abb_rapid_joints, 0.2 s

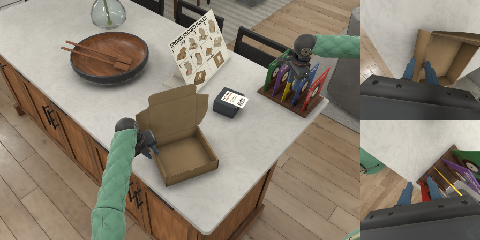R joints 107 64 -107 108 92 -86 -24, 740 -417 1129, 4 -6 -100, 92 -39 6, 38. L joints 72 46 -76 85 100 -79 23, 865 243 985, -9 -41 -91, -20 -89 42, 26. Torso joints 760. Base. Camera 141 614 2049, 56 -39 -73, -58 -82 0
T_ROB_R: MoveAbsJ [106.7,64.2,-107.1,108.3,91.7,-86.5,-24.1], vmax, fine, tool0;
T_ROB_R: g_MoveTo 37.7;
T_ROB_L: MoveAbsJ [72.1,45.8,-76.3,84.9,100.1,-79.1,22.8], vmax, fine, tool0;
T_ROB_L: g_MoveTo 25.6;
Set_torso [759.8];
Set_base [0.0,0.0,0.0];

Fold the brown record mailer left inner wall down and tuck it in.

T_ROB_R: MoveAbsJ [107.7,68.8,-106.7,106.9,92.8,-87.9,-40.7], vmax, fine, tool0;
T_ROB_L: MoveAbsJ [72.0,45.8,-76.3,84.8,100.1,-79.1,22.7], vmax, fine, tool0;
Set_base [0.0,-0.1,0.0];
